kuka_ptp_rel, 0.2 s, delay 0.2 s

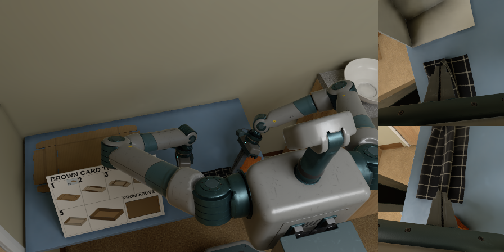R joints 70 27 -117 97 -78 38 -29, 419 -10 51, -33 47 -82, 93 0 -37, 1. L joints 63 38 -104 102 78 -85 152, 406 253 49, -37 20 -91, 91 -8 -40, 1. Torso joints 889. Base. Camera -306 437 1550, 55 -17 -82, -24 -97 4

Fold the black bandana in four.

R: PTP_REL {A1 -0.78, A2 -0.44, A3 0.59, A4 -1.88, A5 0.91, A6 0.55, A7 -1.71}
R: GRIP(1.0)
L: PTP_REL {A1 -0.55, A2 -0.26, A3 0.06, A4 -1.04, A5 -0.59, A6 0.72, A7 -0.15}
L: GRIP(0.1)
